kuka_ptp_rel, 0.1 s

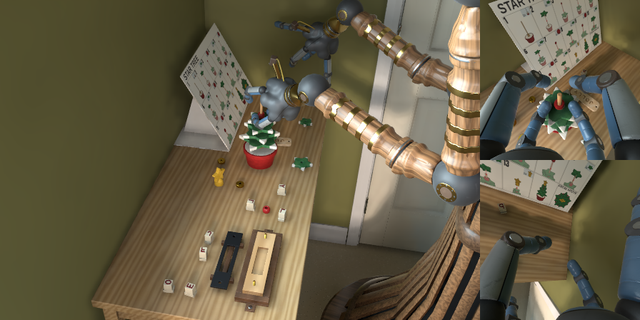R joints 20 -11 -1 121 0 -71 89, 587 -418 207, 59 -21 -78, -32 -95 1, 47, tips 0 -33 179, 144 0 160, 0 33 179, -146 0 157. L joints 9 -14 -34 113 3 -47 122, 588 -80 209, 69 -44 -57, -3 -81 58, 54, tips 0 36 179, 36 0 179, 0 -37 179, -37 0 179. Torso joints 596. Base. Camera 68 1177 1034, 34 -72 -60, -91 -42 0

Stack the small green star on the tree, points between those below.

R: PTP_REL {A1 0.01, A2 -0.08, A3 -0.04, A4 -0.30, A5 -0.02, A6 0.38, A7 0.02}
R: GRIP(47.4)
L: PTP_REL {A1 0.10, A2 -0.05, A3 0.01, A4 -0.31, A5 0.13, A6 0.32, A7 -0.19}
L: GRIP(53.1)
SET_torso({t1 5.6})
